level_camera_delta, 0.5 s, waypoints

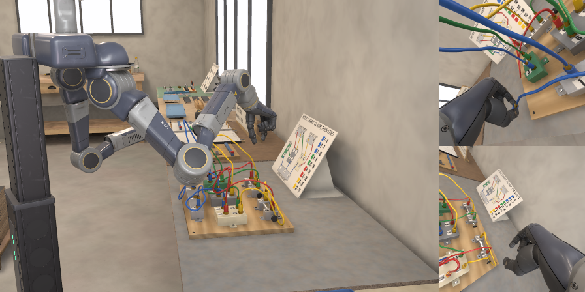R 123 355 1498, 4 100 8, 71 -9 70, 14, tips 15 26 124, 15 67 125, 6 43 74, -10 40 66, -22 39 59. L -146 581 1918, -4 96 28, -93 6 -35, 1, tips 14 -35 124, 16 -57 125, 7 -45 63, -10 -42 56, -22 -42 51. Base. Camera 1524, 0 25 97, 100 1 0

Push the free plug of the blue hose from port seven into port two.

R500500500500500500501t500499500i500500500m500500499r500500499l500500500 L461458400460471468499t505468485i507531483m500500501r500500500l501501501 B500500500
